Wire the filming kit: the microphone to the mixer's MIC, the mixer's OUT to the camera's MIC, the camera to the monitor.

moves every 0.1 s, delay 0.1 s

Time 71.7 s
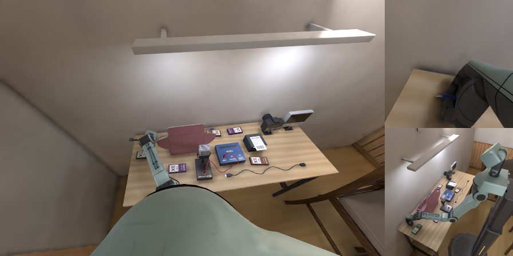C550 R409714392467594505514500599002t522539628i524568631m508552589r486548580e472656285

Rt500502499i500497498m500500499r500500499
Rt500506497i501494496m500500496r500500497
Rt501508495i502491494r500500496
R500501500t501508496m500500496
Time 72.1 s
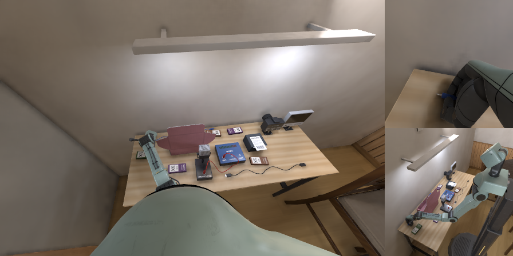C550 R409714391467594505514500599000t523541628i525566630m508553587r486548578e472656285

Rt501509496i502491496m500500496r500500497
Rt500508498i501493498m500500496r500500497
R500499500t499504499i500497499m500500496r500500497
R500493500i500496499m500500496r500501497
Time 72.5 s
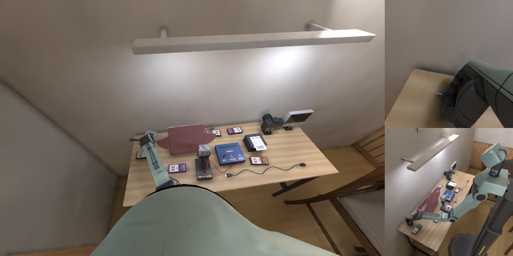C550 R409714391467594505514500599000t523541628i525566630m508553582r486548574e472656284

R500485499t500504498i500497498r500501497
R499475498501500500500m500500497r500501497
R499469497502500499500i501496498m500501497r500501497
R500466496503500498500
